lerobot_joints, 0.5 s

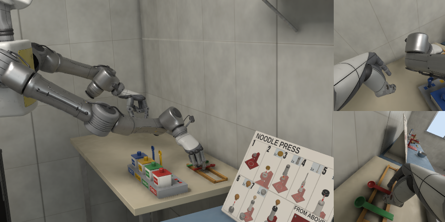R joints 57 7 -64 48 17 -85 132, 785 -79 27, 26 9 -96, 33 -94 0, 14, tips 15 29 134, 17 71 136, 7 47 80, -11 43 71. L joints 56 46 -76 135 21 -102 120, 555 105 201, 16 -15 -98, -92 -39 -8, 17, tips 15 -28 134, 17 -74 136, 7 -47 80, -11 -44 71. Torso joints 794. Base. Camera 543 -1687 612, 7 98 -21, 99 -8 -6
{"right_j1.pos": 57.2, "right_j2.pos": 6.8, "right_j3.pos": -64.2, "right_j4.pos": 47.8, "right_j5.pos": 17.3, "right_j6.pos": -85.1, "right_j7.pos": 132.4, "right_grip.pos": 13, "right_thumb_x.pos": 15.1, "right_thumb_y.pos": 29.3, "right_thumb_z.pos": 134.1, "right_index_x.pos": 16.7, "right_index_y.pos": 71.4, "right_index_z.pos": 135.5, "right_middle_x.pos": 7.1, "right_middle_y.pos": 46.7, "right_middle_z.pos": 79.8, "right_ring_x.pos": -10.7, "right_ring_y.pos": 43.1, "right_ring_z.pos": 71.3, "left_j1.pos": 56.2, "left_j2.pos": 46.2, "left_j3.pos": -76.1, "left_j4.pos": 134.7, "left_j5.pos": 21.3, "left_j6.pos": -102.4, "left_j7.pos": 119.7, "left_grip.pos": 16, "left_thumb_x.pos": 14.8, "left_thumb_y.pos": -27.6, "left_thumb_z.pos": 133.8, "left_index_x.pos": 16.6, "left_index_y.pos": -74.2, "left_index_z.pos": 135.7, "left_middle_x.pos": 7.0, "left_middle_y.pos": -46.6, "left_middle_z.pos": 79.8, "left_ring_x.pos": -11.0, "left_ring_y.pos": -43.6, "left_ring_z.pos": 70.9, "t1.pos": 793.8, "forward.pos": 0.0, "left.pos": 0.0, "turn_left.pos": 0.0}

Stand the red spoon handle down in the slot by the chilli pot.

{"right_j1.pos": 57.2, "right_j2.pos": 5.9, "right_j3.pos": -64.6, "right_j4.pos": 45.7, "right_j5.pos": 17.3, "right_j6.pos": -83.6, "right_j7.pos": 132.6, "right_grip.pos": 2, "right_thumb_x.pos": 16.1, "right_thumb_y.pos": 36.6, "right_thumb_z.pos": 134.1, "right_index_x.pos": 17.2, "right_index_y.pos": 61.4, "right_index_z.pos": 135.6, "right_middle_x.pos": 7.0, "right_middle_y.pos": 46.7, "right_middle_z.pos": 80.0, "right_ring_x.pos": -10.7, "right_ring_y.pos": 43.0, "right_ring_z.pos": 71.4, "left_j1.pos": 56.2, "left_j2.pos": 46.3, "left_j3.pos": -76.0, "left_j4.pos": 134.7, "left_j5.pos": 21.4, "left_j6.pos": -102.3, "left_j7.pos": 119.7, "left_grip.pos": 16, "left_thumb_x.pos": 15.1, "left_thumb_y.pos": -27.6, "left_thumb_z.pos": 133.8, "left_index_x.pos": 16.5, "left_index_y.pos": -74.0, "left_index_z.pos": 135.7, "left_middle_x.pos": 7.0, "left_middle_y.pos": -46.7, "left_middle_z.pos": 80.0, "left_ring_x.pos": -11.0, "left_ring_y.pos": -43.7, "left_ring_z.pos": 70.6, "t1.pos": 793.8, "forward.pos": 0.1, "left.pos": -0.1, "turn_left.pos": 0.0}
